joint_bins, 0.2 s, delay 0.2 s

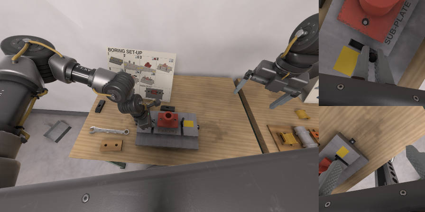R joints 156 56 -138 142 -72 29 -154, 334 -373 313, 0 0 -100, -64 -77 0, 110. L joints 92 11 -112 121 -51 -16 -72, 384 -3 88, 3 -34 -94, -100 -7 0, 11. Torso joints 833. Base. Camera 120 -8 637, 55 -6 -83, -12 -99 0

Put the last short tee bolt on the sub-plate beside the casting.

128 128 128 128 128 128 128 255 128 128 129 122 128 132 123 0 128 128 128 128
